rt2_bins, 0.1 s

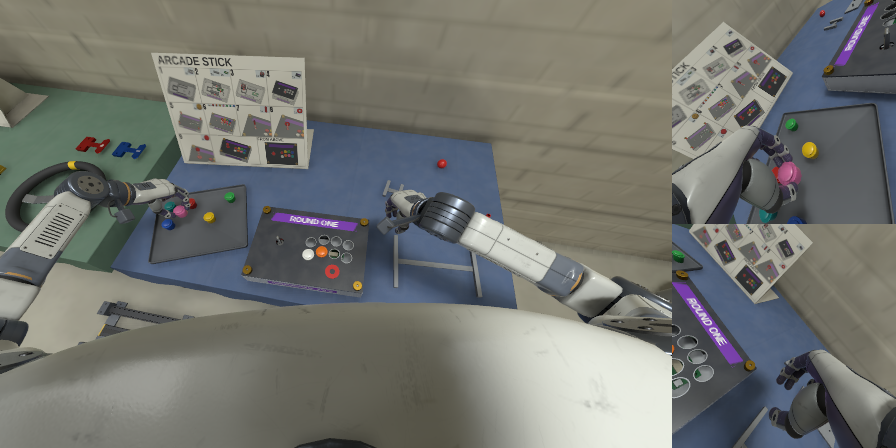R 416 -175 163, 0 0 -100, 99 15 0, 32, tips 15 23 124, 24 70 125, 6 71 125, -10 40 66, -21 39 59. L 524 452 97, 0 0 -100, -75 66 0, 27, tips 15 -25 124, 24 -66 126, 6 -67 125, -10 -41 57, -22 -41 52. Base. Head -3 62. Camera 114 -3 729, 47 -2 -88, -5 -100 0

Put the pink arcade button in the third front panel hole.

0 128 128 128 128 128 128 170 128 128 128 128 128 128 128 128 128 128 128 128 128 128 128 123 113 136 128 128 128 225 129 127 128 128 128 128 128 128 128 127 126 127 128 128 128 128 128 128 128 128
